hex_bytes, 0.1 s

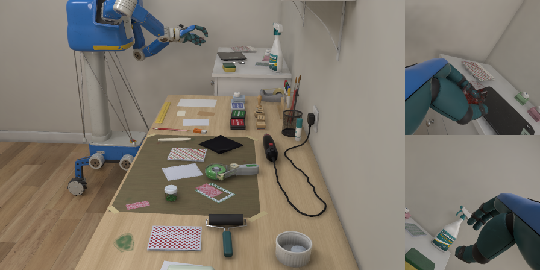R -2 399 2371, 78 61 12, 61 -79 10, 45, tips 15 17 124, 21 76 126, 5 77 126. L 5 479 2754, 90 32 -29, -30 0 -95, 9, tips 18 -28 124, 16 -58 124, 7 -46 61. Base. Camera 693, 0 38 92, 100 0 0

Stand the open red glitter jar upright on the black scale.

8008008008008008008858008008008008008008008008007FF7FC7FF800800800FFF8008008008008008008008008008008B47FE
